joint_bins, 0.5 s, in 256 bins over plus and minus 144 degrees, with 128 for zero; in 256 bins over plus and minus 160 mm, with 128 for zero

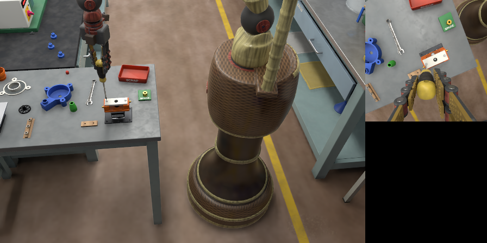R joints -18 18 25 83 -1 54 -60, 622 192 1133, 2 -1 -100, -98 20 -2, 31. Torso joints 338. Base. Camera 232 1213 1974, 5 -67 -74, -100 -9 2

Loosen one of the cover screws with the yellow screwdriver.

128 128 128 128 129 128 185 1 128 128 128 128
